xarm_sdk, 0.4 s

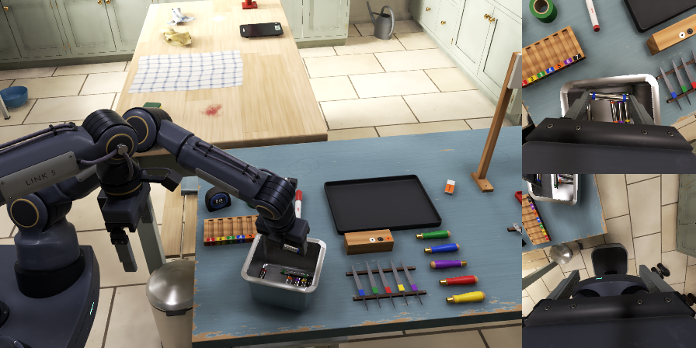R 377 -17 324, 0 0 -100, 0 -100 0, 110. L 643 180 104, 11 31 -94, 92 -39 -2, 70. Camera 652 -604 928, -6 79 -61, 100 5 -4
right.set_servo_cartesian([376.9, -17.0, 324.5, 180.0, 0.1, 0.0])
right.set_gripper_position(850)
left.set_servo_cartesian([643.4, 179.8, 104.4, -178.7, -19.1, 66.4])
left.set_gripper_position(540)

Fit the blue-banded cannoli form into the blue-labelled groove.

right.set_servo_cartesian([377.0, -16.7, 324.4, 180.0, 0.1, 0.0])
left.set_servo_cartesian([609.7, 216.8, 144.5, -177.6, -13.5, 50.3])
left.set_gripper_position(510)
